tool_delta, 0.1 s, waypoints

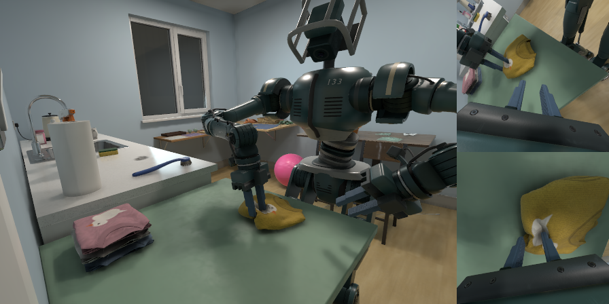R 66 299 568, 15 98 -10, 72 -4 70, 34. L 267 255 476, -55 62 56, 73 68 -4, 30. Base. Camera 1182, -1 23 97, 100 5 0

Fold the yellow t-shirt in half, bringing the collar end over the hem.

R497499474499500500500 L500500500500500498500 B500500500
